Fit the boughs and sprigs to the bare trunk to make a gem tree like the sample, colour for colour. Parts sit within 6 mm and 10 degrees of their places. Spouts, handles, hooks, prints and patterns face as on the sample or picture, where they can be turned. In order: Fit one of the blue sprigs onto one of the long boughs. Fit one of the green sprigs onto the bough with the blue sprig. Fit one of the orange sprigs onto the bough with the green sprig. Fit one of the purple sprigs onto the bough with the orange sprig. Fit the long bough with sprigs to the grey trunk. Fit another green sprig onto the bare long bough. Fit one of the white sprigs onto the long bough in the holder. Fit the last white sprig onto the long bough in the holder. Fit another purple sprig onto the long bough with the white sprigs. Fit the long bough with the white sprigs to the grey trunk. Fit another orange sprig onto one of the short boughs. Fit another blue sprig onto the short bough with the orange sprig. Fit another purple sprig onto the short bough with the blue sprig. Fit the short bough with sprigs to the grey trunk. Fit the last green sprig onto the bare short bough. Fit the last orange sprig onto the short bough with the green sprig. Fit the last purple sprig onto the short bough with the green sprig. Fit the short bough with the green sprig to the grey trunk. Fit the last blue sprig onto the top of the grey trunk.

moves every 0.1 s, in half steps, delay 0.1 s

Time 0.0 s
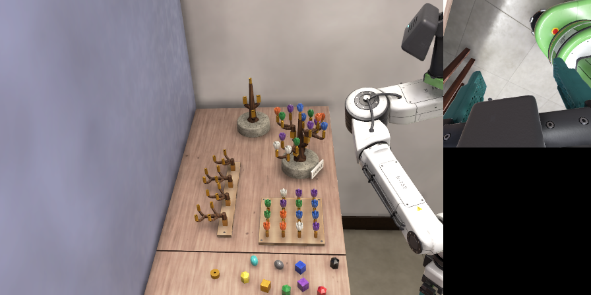C536 R603743420500600500582500558094e574661494

hold
B501499501
B505496504
B510493509
B515490514
B519486518
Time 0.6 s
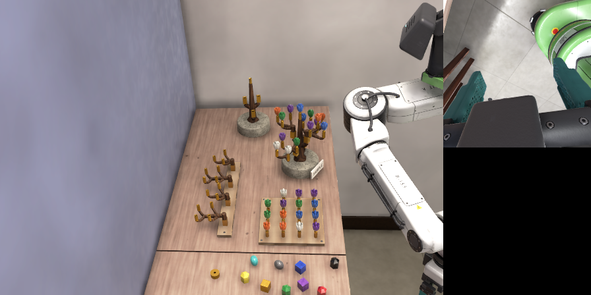C536 R603743422500600500580500560094e572661495

B523483521
B528480525
B532478529
B535476532
B537474534
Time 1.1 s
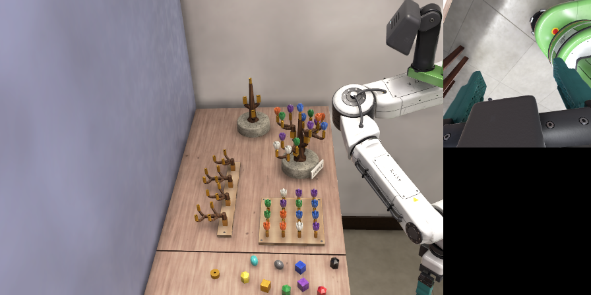C536 R604743430500600500574500568094e566661500

B540472537
B542471538
B544470539
B544469540
B544469541
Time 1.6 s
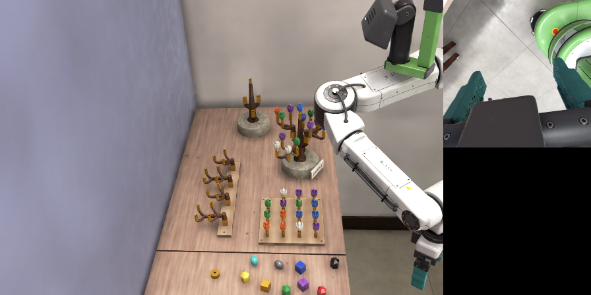C536 R603743444500600500562500579094e555661505

B544470540
B543471539
B541471537
B539472535
B537475533
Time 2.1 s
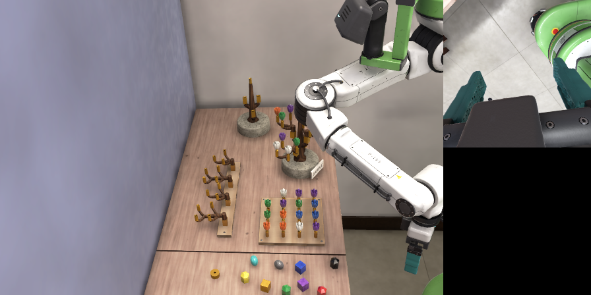C536 R600743455500600500550500587094e544661510

B534477531
B530479528
B526481524
B522484520
B517488516
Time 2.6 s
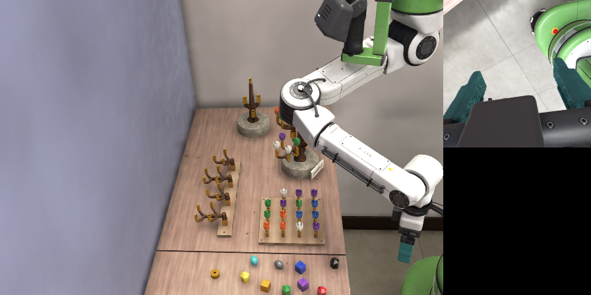C536 R598743462500600500542500591094e536661511

B513491512
B508494507
hold
hold
hold
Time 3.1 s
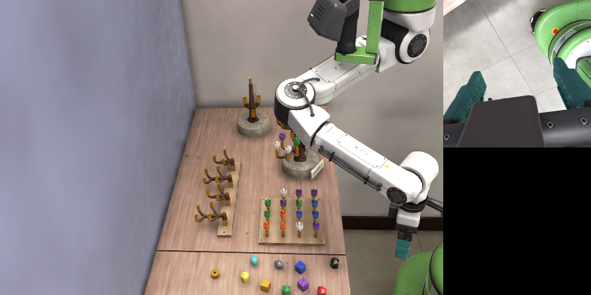C536 R597743464500600500539500592094e534661512

hold
R485496518500500500460
R469492536500500500460
R452488556500500500460
R444488569500498500500
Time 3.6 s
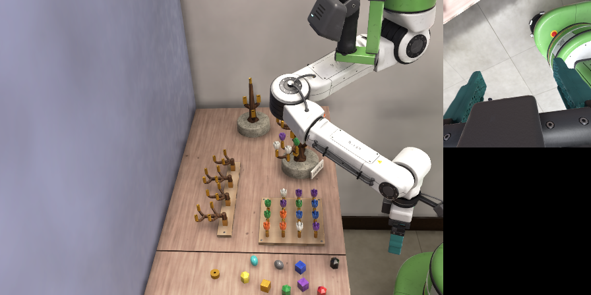C536 R591741471500600500540500592094e529658520

R437488576
R435488578
R435492580
R435494580
R435500580502498500460
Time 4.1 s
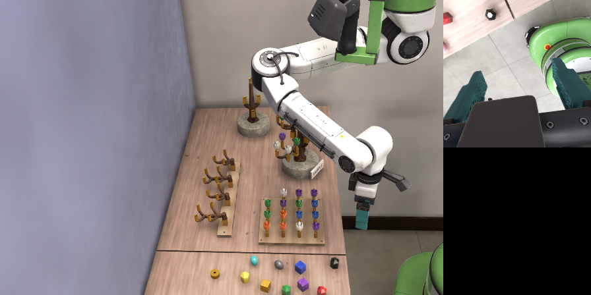C536 R574739491500600500539500592083e520652547

R435504578500498500460
R435512578500498500460
R435520576500500500467
R442536571502500500500
R447550563
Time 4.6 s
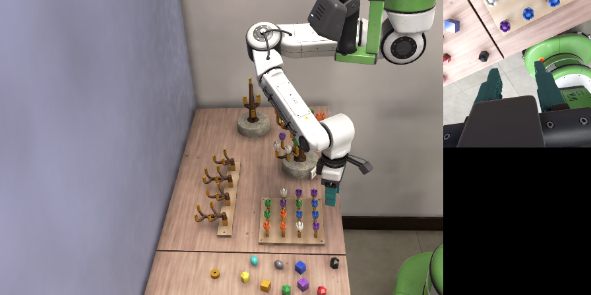C536 R557743511500600500538500593038e520647575

R459566549
R471574534500498500500
R485566518
R493548509
R498524502
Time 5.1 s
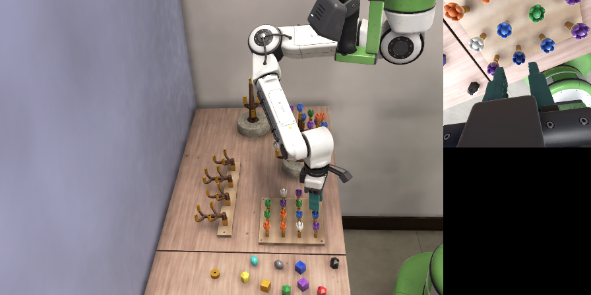C536 R550760519500600500537500593032e522656583

R500508500
hold
hold
R502528502
R503554504
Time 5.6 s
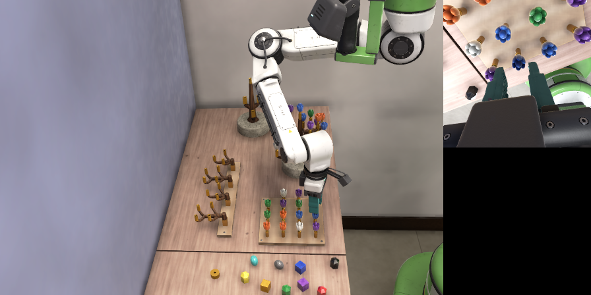C536 R550763520500600500537500593032e523658582

R503552504
R500532500
R500516500
hold
hold
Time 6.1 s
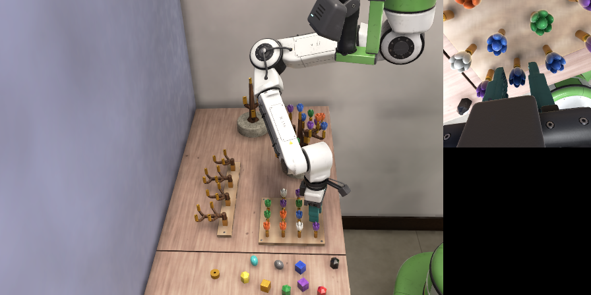C536 R550772520500600500537500593032e523664581

R500498500500500500469
hold
hold
hold
hold
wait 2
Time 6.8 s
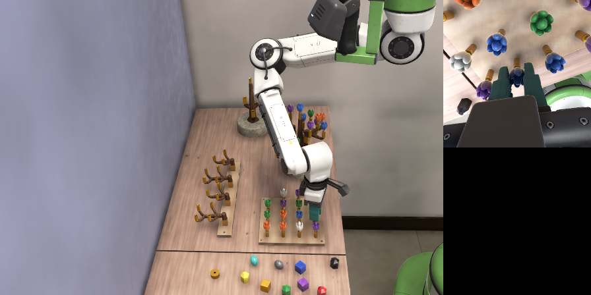C536 R550771520500600500537500593020e523664582

hold
R500496500
R500474500
R498448500
R489430507500496500500
R476426517500490500500
R449434531500486500500
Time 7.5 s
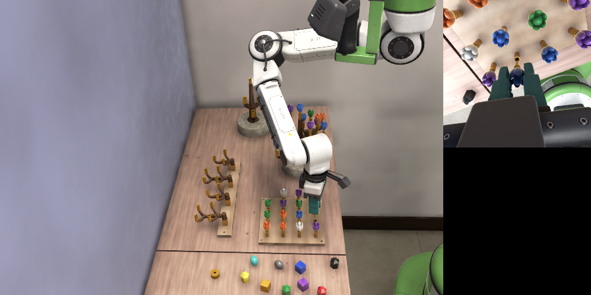C536 R548760521500600500535500594020e523653585

R425450546500484500500
R410468556498482498500
R407478558498482498500
R405486560500482500500
R405492560500482500500
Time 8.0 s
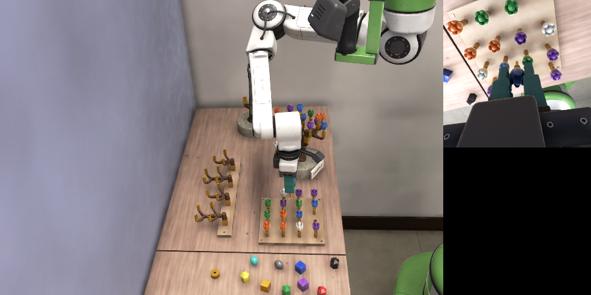C536 R527750534501600499520500598020e529639600

R405496560500482500500
R405498560500482500500
R405498560500482500500
R405500560500482500500
R405502560500482500500
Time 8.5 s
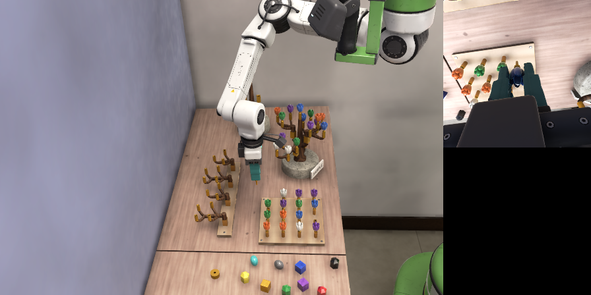C536 R502749550502600500504500600020e533642609

R407504560500480500500
R407504558500482500500
R412504555500484500500
R432504543500486500500
R452502530500490500500
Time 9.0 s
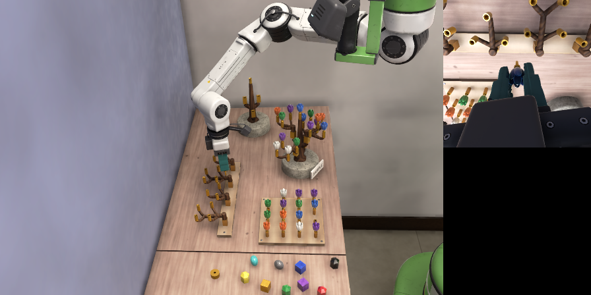C536 R478750565503600499489501599020e533652609

R476500515500494500500
hold
R500500500
hold
R500502500
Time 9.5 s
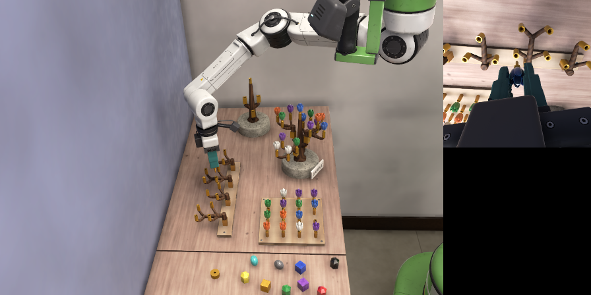C536 R473750568504600499485501599020e532653608

R500514498
R501528496502500502500
R500530498
R500522500
R500516500
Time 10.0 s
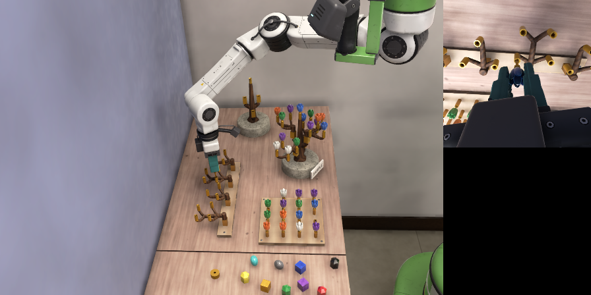C536 R473756567503600500485500599020e532657606

R500514498
R500514498
R500514498
R500510498
hold
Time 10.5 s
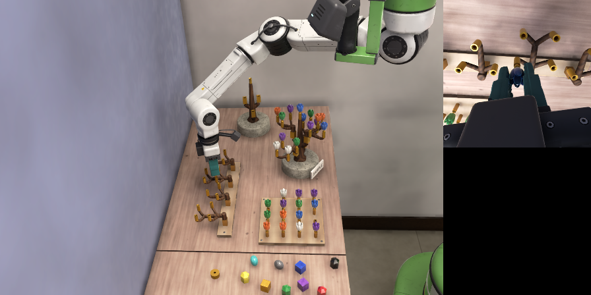C536 R473759567503600500485500599020e532659605

hold
hold
R502508500
R502512500
hold
hold
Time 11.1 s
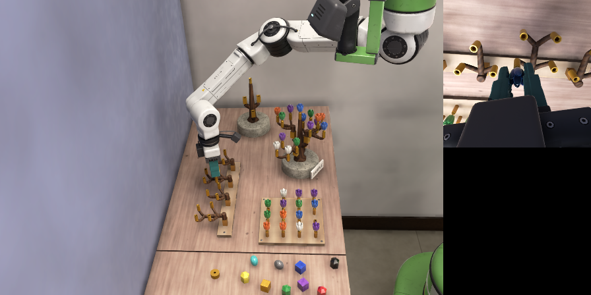C536 R473760567503600500485500599020e532659605

R502504500500500502500
R502500500501500504512
R502498500501500504500
R502498500
hold
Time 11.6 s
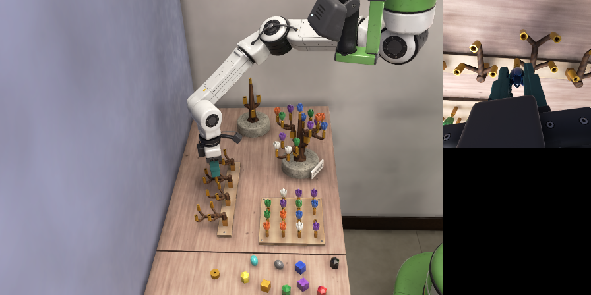C536 R473760567500600501485499599024e532658606

hold
hold
R500496500
R500476500
R502454498500502500500
R509440493500514500500
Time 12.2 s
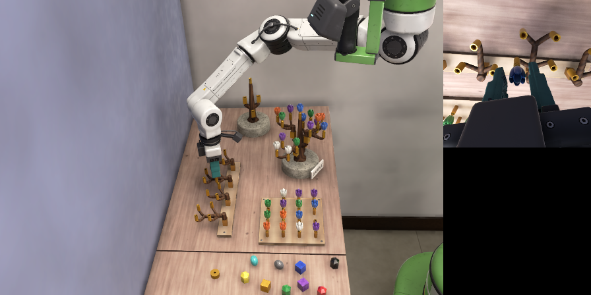C536 R473756567500600501485499599032e532655607

R520442485500526500500
R536458473500534500500
R551480463500536500500
R560500456500536500500e499470496
R561512454500536500500
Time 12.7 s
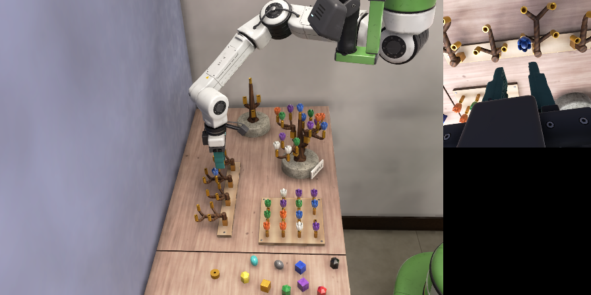C536 R482746560500600501511499599032e533644609

R560520456498536498500
R558524455498536500500
R560528458500536500500
R558528455500536500500e490516485
R556530457500536500500e493532491
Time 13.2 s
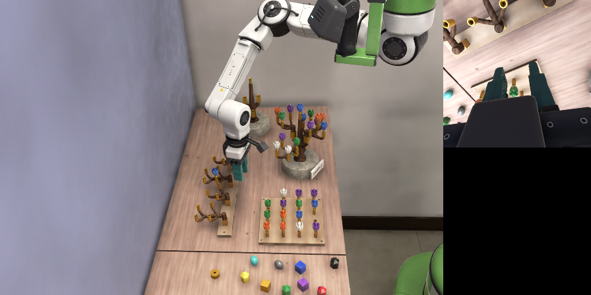C536 R498752549500600501543499590032e531644605

R556532459500536500500
R554532459500536500500
R552530461500532500500
R540524469500526500500
R529516480500518500500
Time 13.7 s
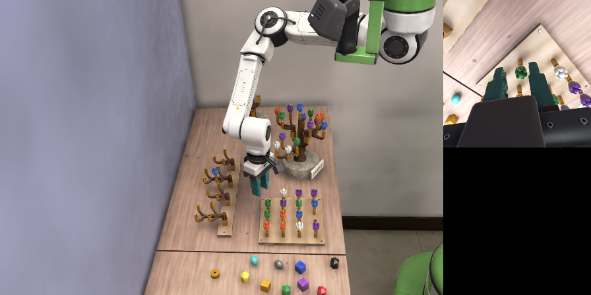C536 R512761538500600501568500573032e528650600

R515508490498510500500
hold
hold
hold
hold
R500524500
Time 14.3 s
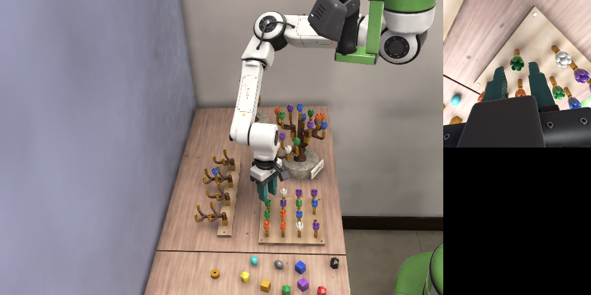C536 R515762536500600500573500569032e528651599

R500548500
R500548500
R500530500502500500500e504534501
R500514500e504522503
hold
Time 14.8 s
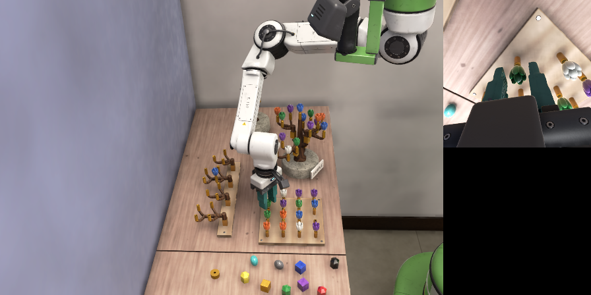C536 R515771536500600501573500569032e528660598

hold
R502500500500500500468
hold
hold
hold
hold
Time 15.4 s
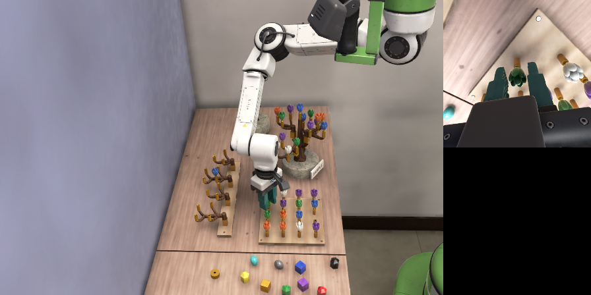C536 R515771536500600501573500569022e528660598

hold
R500494500
R500474500
R498450500
R488440500500496500500
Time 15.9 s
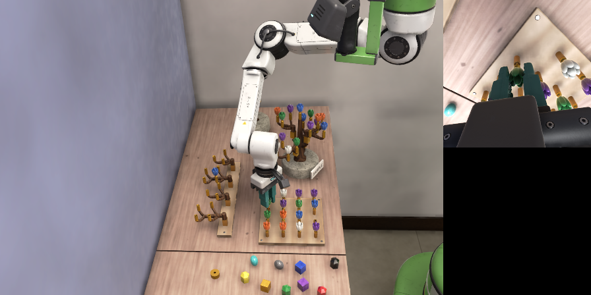C536 R515766536500600501573500569020e528656599

R472442500498490498500
R440448508498484498500
R413454516500478500500
R400462527500476500500
R398468537500476498500
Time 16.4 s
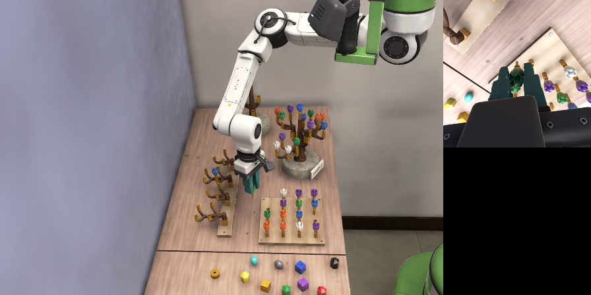C536 R498753539501600500561499579020e529649601

R401474549498476500500
R405480558498476500500
R412484569500474500500
R417488576500474500500
R426496581500476500500
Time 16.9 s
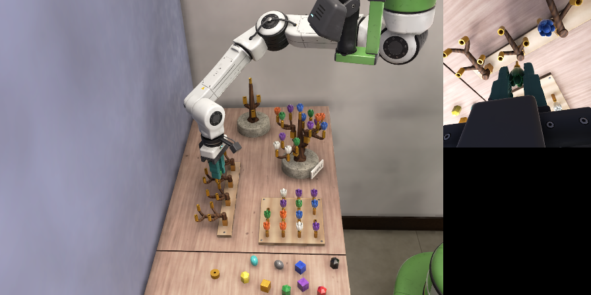C536 R473748555502600499542499591020e530654602

R436506582500478500500
R457516563500482500500
R476524541502486500500
R491518519502492500500
hold
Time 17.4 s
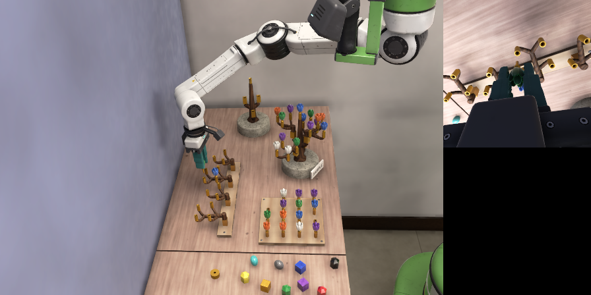C536 R463752570503600500529499596020e530660601

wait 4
R500498498
hold
hold
hold
R500516500500498500500
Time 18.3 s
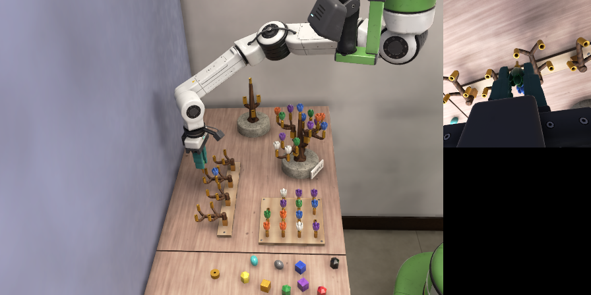C536 R463752570503600500529499596020e530660601

R498532498
R500534498
R500522500
R500516500
R500514498
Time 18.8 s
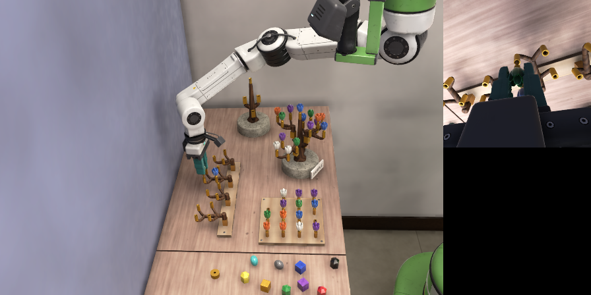C536 R463759569503600500528499596020e529665599

R500514498502500500500
R500514500
R500510500
hold
R502502500
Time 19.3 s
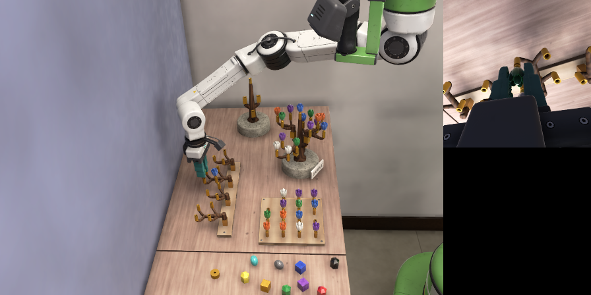C536 R462761569503600501528498596020e529666598

hold
R502502500
R502508500
R502514500
R502512500
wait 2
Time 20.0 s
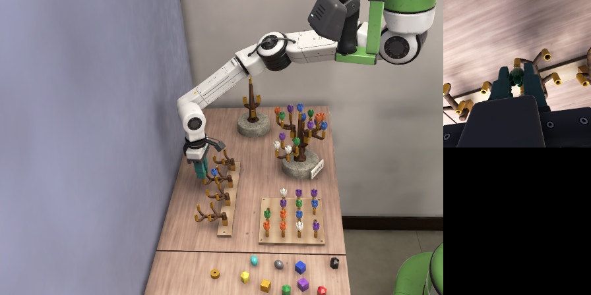C536 R462762569503600501528498596020e529667597

R504500501500500502500
R504494501499500506512
R504494501
hold
hold
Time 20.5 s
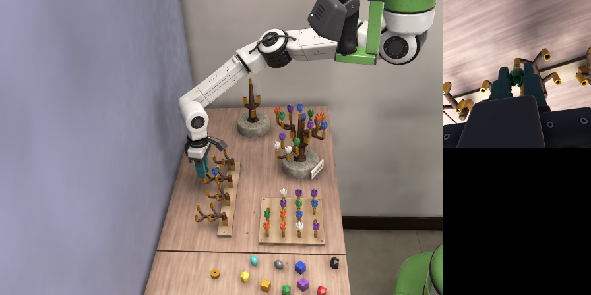C536 R463761569500600501528499596030e530666600

hold
hold
R500494500
R500474500
R500450498
R504438482
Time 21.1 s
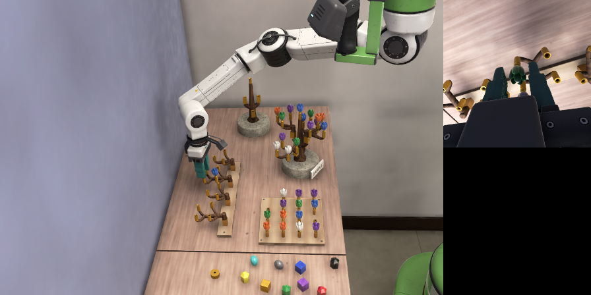C536 R463758569500600501528499596032e530662601

R512442459
R524460431
R536480410
R548498401500504500500
R554508402498508500500
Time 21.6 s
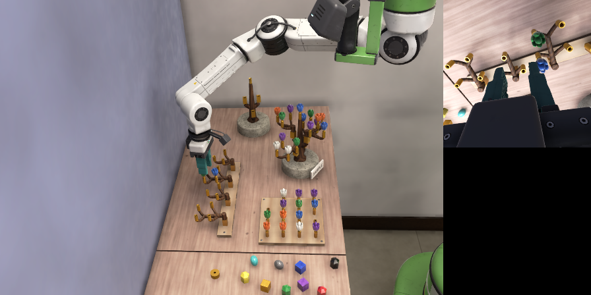C536 R469748553500600501528499596032e528654599

R559516407498518500500
R564522412500526500500e485492464
R570526419500530500500
R573526423500530500500
R579528426498532498500
